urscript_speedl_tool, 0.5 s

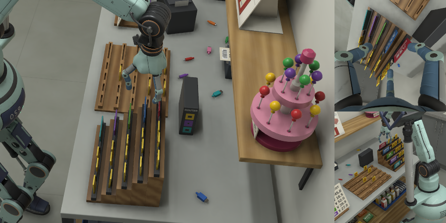R 54 1046 1058, 0 100 1, 100 0 -2, 88, tips 0 -52 146, 45 26 147, -45 26 146. Base. Camera 2132, 8 73 68, 99 -11 0

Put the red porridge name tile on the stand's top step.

speedl(in_tool([0.000, -0.169, -0.076, 0.00, 0.00, 0.00]), a=5)
rq_move(94)
set_thumb([0.000, 0.000, 0.000])
set_index([0.000, 0.000, 0.000])
set_middle([0.000, 0.000, 0.000])
set_base([0.000, 0.000, 0.000])
